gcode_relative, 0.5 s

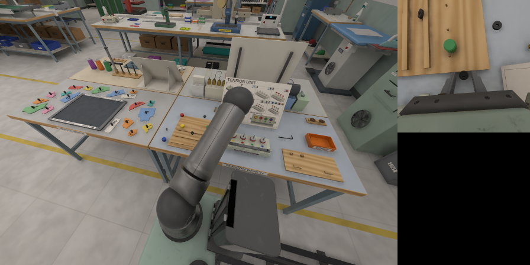R -28 -591 16, 45 1 -89, 0 -100 0, 37. Base. Camera -48 75 735, 16 -62 -77, -97 -25 0

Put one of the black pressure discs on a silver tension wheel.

G91 G1 X0.2 Y0.2 Z-0.3 A0.0 B0.0 C0.0 S22.9
